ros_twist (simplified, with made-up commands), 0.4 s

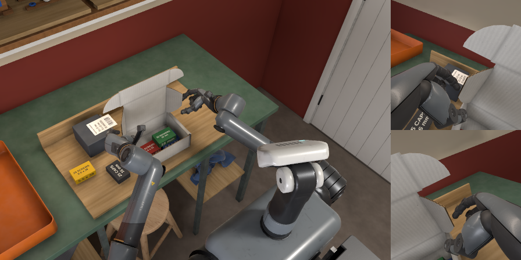R 654 -240 158, 47 63 -62, 77 -64 -6, 25, tips 17 19 123, 27 79 122, 6 43 74, -13 40 66. L 657 20 161, 46 -63 -62, -78 -63 6, 23, tips 17 -20 123, 26 -74 123, 6 -44 74, -13 -40 66. Base. Camera -96 396 1167, 48 -45 -76, -63 -77 6

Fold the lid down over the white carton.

right_twist: {linear: {x: 0.072, y: -0.081, z: -0.002}, angular: {x: 0.07, y: -0.07, z: 0.63}}
right_gripper: {position: 0.020}
right_thumb: {thumb_x: 0.000, thumb_y: 0.000, thumb_z: 0.000}
right_index: {index_x: -0.001, index_y: -0.007, index_z: 0.002}
right_middle: {middle_x: 0.000, middle_y: 0.000, middle_z: 0.000}
right_ring: {ring_x: 0.000, ring_y: -0.001, ring_z: 0.002}
left_twist: {linear: {x: 0.073, y: 0.078, z: -0.002}, angular: {x: -0.09, y: -0.08, z: -0.63}}
left_gripper: {position: 0.021}
left_thumb: {thumb_x: -0.001, thumb_y: -0.003, thumb_z: 0.002}
left_index: {index_x: -0.001, index_y: 0.003, index_z: 0.003}
left_middle: {middle_x: 0.000, middle_y: 0.000, middle_z: 0.000}
left_ring: {ring_x: 0.000, ring_y: 0.000, ring_z: 0.000}
cmd_vel: {linear: {x: 0.000, y: 0.000}, angular: {z: 0.000}}
